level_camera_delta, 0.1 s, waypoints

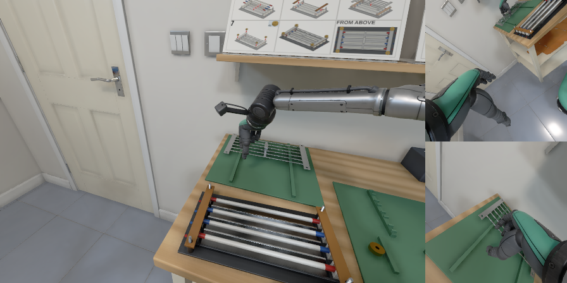R 111 311 504, 0 100 0, 0 0 100, 30, tips 15 16 124, 15 78 125, 7 44 74, -10 40 66, -21 39 60. L -403 190 49, -1 100 0, -42 -1 -91, 96, tips 15 12 123, 21 -106 124, 4 -106 125, -13 -107 122, -28 -104 102. Base. Head -6 14. Camera 1201, 1 49 87, 100 -3 0

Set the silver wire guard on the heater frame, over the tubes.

R537507539500514499499t500500500i500500500m500500499r500500500l500500499 L500500500501500500500 B500500500 E501499
